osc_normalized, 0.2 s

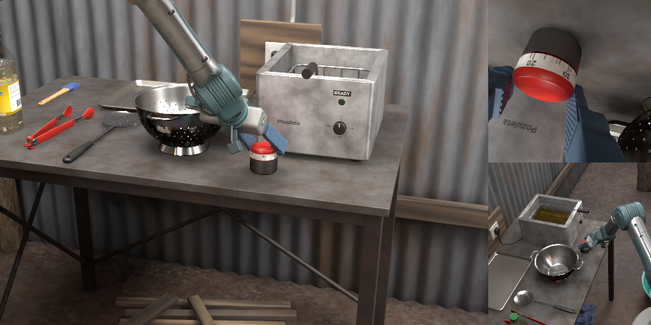R 786 46 856, 57 42 -70, -60 80 0, 60. Camera 69 -1211 1422, 44 81 -39, 88 -48 0

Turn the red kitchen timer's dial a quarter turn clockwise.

[0.020, 0.005, -0.002, -0.004, -0.001, -0.187, -0.03]
